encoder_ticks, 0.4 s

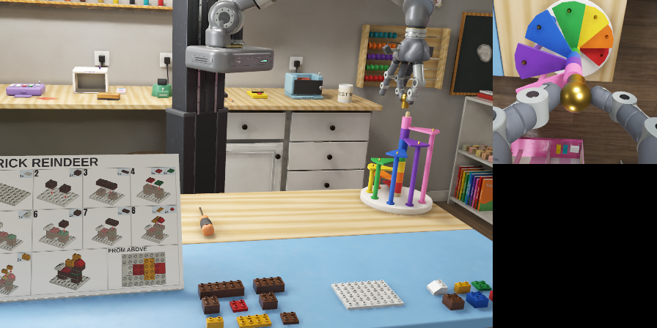R joints -41 53 -40 74 -125 -77 50, 694 201 1076, 0 -1 -100, -87 50 0, 25, tips 0 -25 175, 30 99 175, 0 24 177, -30 98 176. Torso joints 891. Base. Camera 1512 -1260 1311, -69 66 -29, 68 73 5
1585,2647,1595,2888,630,1168,2618,25,0,-25,175,30,99,175,0,24,177,-30,98,176,891,0,0,2048

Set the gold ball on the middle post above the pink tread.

1591,2661,1601,2859,636,1158,2634,11,0,-11,170,30,99,175,0,3,170,-30,98,176,891,0,0,2048
